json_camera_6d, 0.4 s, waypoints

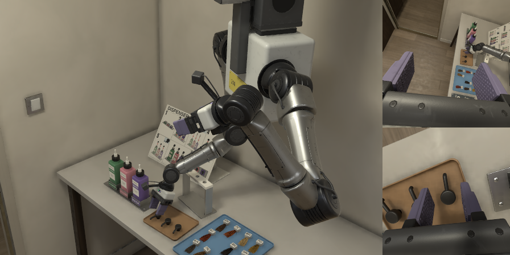R -149 354 2025, -37 91 18, -59 -38 71, 44. L 5 -19 1186, -65 18 74, 65 -38 66, 94. Base. Camera 1313, 1 -89 -46
{"right": {"position": [-0.149, 0.354, 2.025], "rotation": [-0.712, -0.160, -0.684, -0.594, -0.383, 0.708], "gripper": 0.044}, "left": {"position": [0.005, -0.019, 1.186], "rotation": [-0.398, -0.908, -0.130, 0.645, -0.378, 0.664], "gripper": 0.094}, "base": [0.000, 0.000, 0.000]}

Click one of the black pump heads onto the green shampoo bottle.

{"right": {"position": [-0.149, 0.381, 2.039], "rotation": [-0.712, -0.164, -0.683, -0.594, -0.377, 0.710], "gripper": 0.040}, "left": {"position": [0.005, -0.019, 1.186], "rotation": [-0.398, -0.908, -0.131, 0.645, -0.378, 0.664], "gripper": 0.094}, "base": [0.000, 0.000, 0.001]}
